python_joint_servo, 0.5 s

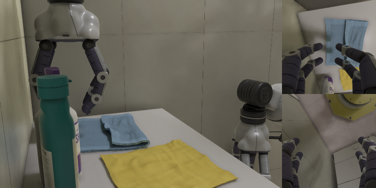R joints -4 19 -26 125 16 -112 -56, 397 -259 515, 0 0 -100, 0 100 0, 202, tips 29 -117 235, 29 116 235, -29 116 235, -29 -116 235. L joints 91 4 -89 47 -90 92 -120, 904 64 889, 1 0 -100, -95 -31 -1, 44, tips 29 35 234, 29 -35 234, -29 -35 234, -29 35 235. Torso joints 582. Camera 625 716 1063, 16 -96 -22, -99 -16 -2
right.servo_j([-0.072, 0.324, -0.448, 2.177, 0.278, -1.951, -0.977])
right.gripper.move(0.202)
right.move_thumb(0.029, -0.117, 0.235)
right.move_index(0.029, 0.116, 0.235)
right.move_middle(-0.029, 0.116, 0.235)
right.move_ring(-0.029, -0.116, 0.235)
left.servo_j([1.594, 0.071, -1.552, 0.815, -1.574, 1.599, -2.086])
left.gripper.move(0.044)
left.move_thumb(0.029, 0.035, 0.234)
left.move_index(0.029, -0.035, 0.234)
left.move_middle(-0.029, -0.035, 0.234)
left.move_ring(-0.029, 0.035, 0.235)
torso.move(0.582)

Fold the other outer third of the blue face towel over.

left.servo_j([1.539, 0.087, -1.568, 0.863, -1.591, 1.549, -2.063])
left.move_ring(-0.029, 0.035, 0.234)
